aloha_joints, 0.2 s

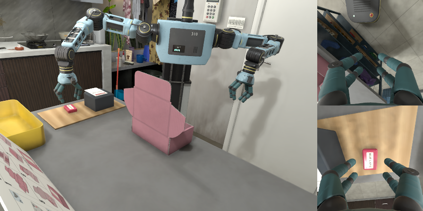R joints 37 107 -68 93 104 -60 39, 298 -601 898, 0 0 -100, 59 -80 0, 61, tips 18 -39 131, 19 39 131, -19 38 131, -19 -38 131. L joints 77 88 -86 137 87 -72 -42, 345 253 961, 8 -21 -98, 1 98 -21, 33, tips 18 25 131, 19 -25 131, -19 -25 131, -19 24 131. Torso joints 729. Base. Camera 1325 -253 1334, -91 10 -40, 7 99 8
[1.345, 1.541, -1.506, 2.394, 1.522, -1.254, -0.733, 0.30, 0.018, 0.025, 0.131, 0.019, -0.025, 0.131, -0.019, -0.025, 0.131, -0.019, 0.024, 0.131, 0.642, 1.860, -1.193, 1.616, 1.811, -1.043, 0.674, 0.55, 0.018, -0.039, 0.131, 0.019, 0.039, 0.131, -0.019, 0.038, 0.131, -0.019, -0.038, 0.131, 0.729, 0.000, 0.000, 0.000]

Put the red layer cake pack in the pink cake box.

[1.345, 1.542, -1.506, 2.395, 1.522, -1.254, -0.733, 0.30, 0.018, 0.025, 0.131, 0.019, -0.025, 0.131, -0.019, -0.025, 0.132, -0.019, 0.025, 0.131, 0.607, 1.786, -1.244, 1.566, 1.787, -0.954, 0.679, 0.55, 0.018, -0.039, 0.131, 0.019, 0.039, 0.131, -0.019, 0.039, 0.131, -0.019, -0.039, 0.131, 0.730, 0.000, 0.000, 0.000]
